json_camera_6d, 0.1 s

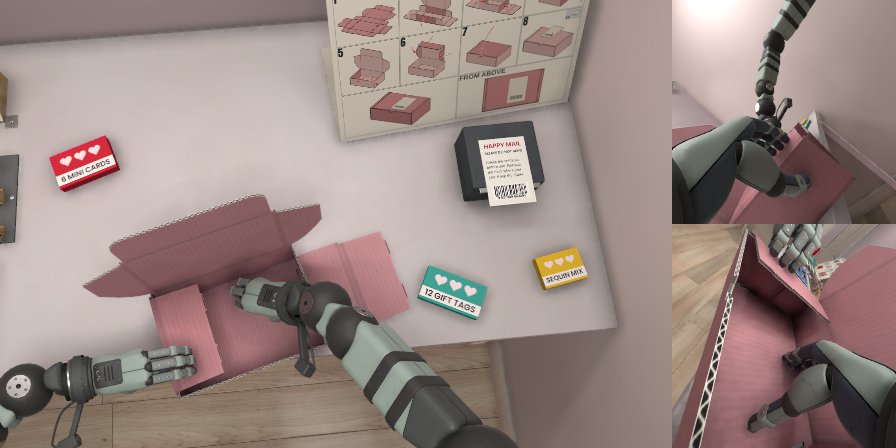R -115 139 969, -3 25 97, -95 -30 5, 79, tips 12 -8 104, 17 84 106, 4 84 104, -10 86 102. L -238 220 887, 63 7 78, -75 32 58, 48, tips 13 -9 104, 18 -70 105, 3 -70 105, -10 -70 102. Base. Camera 1785, 1 -26 -97
{"right": {"position": [-0.115, 0.139, 0.969], "rotation": [-0.303, 0.920, -0.247, -0.953, -0.300, 0.050], "gripper": 0.079, "thumb": [0.012, -0.008, 0.104], "index": [0.017, 0.084, 0.106], "middle": [0.004, 0.084, 0.104], "ring": [-0.010, 0.086, 0.102]}, "left": {"position": [-0.238, 0.220, 0.887], "rotation": [0.206, 0.946, -0.250, -0.753, 0.316, 0.578], "gripper": 0.048, "thumb": [0.013, -0.009, 0.104], "index": [0.018, -0.070, 0.105], "middle": [0.003, -0.070, 0.105], "ring": [-0.010, -0.070, 0.102]}, "base": [0.000, 0.000, 0.000]}

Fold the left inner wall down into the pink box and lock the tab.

{"right": {"position": [-0.113, 0.143, 0.978], "rotation": [-0.305, 0.917, -0.256, -0.952, -0.297, 0.069], "gripper": 0.080, "thumb": [0.012, -0.007, 0.105], "index": [0.017, 0.087, 0.104], "middle": [0.003, 0.087, 0.106], "ring": [-0.010, 0.086, 0.102]}, "left": {"position": [-0.238, 0.218, 0.888], "rotation": [0.214, 0.944, -0.250, -0.751, 0.323, 0.576], "gripper": 0.047, "thumb": [0.013, -0.009, 0.105], "index": [0.018, -0.070, 0.105], "middle": [0.003, -0.069, 0.105], "ring": [-0.010, -0.069, 0.102]}, "base": [0.000, 0.000, 0.000]}
